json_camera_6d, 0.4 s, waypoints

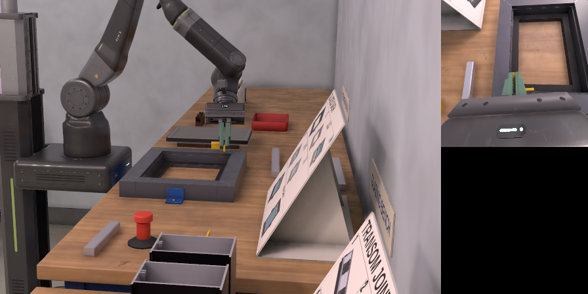R 11 -9 1861, -2 90 -44, -100 -1 3, 4. Base. Camera 495, 1 -97 -23
{"arm": {"position": [0.011, -0.009, 1.861], "rotation": [-0.020, -0.443, -0.896, -1.000, -0.013, 0.029], "gripper": 0.004}, "base": [0.000, 0.000, 0.000]}

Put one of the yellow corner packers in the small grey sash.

{"arm": {"position": [0.007, -0.003, 1.856], "rotation": [-0.085, -0.443, -0.892, -0.993, -0.036, 0.112], "gripper": 0.000}, "base": [0.000, 0.000, 0.000]}
